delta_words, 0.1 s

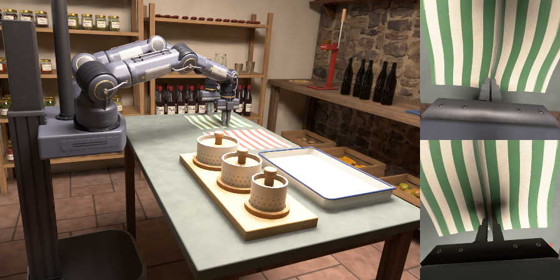R 94 403 1522, 0 100 0, 93 0 36, 10. L 19 403 1723, 0 100 0, -93 0 -37, 2. Base. Camera 417, 1 31 95, 100 -5 0

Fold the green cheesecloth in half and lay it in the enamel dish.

R down 3 tipaway 0 close 5 L left 1 down 2 tipaway 0 open 2 B500500500
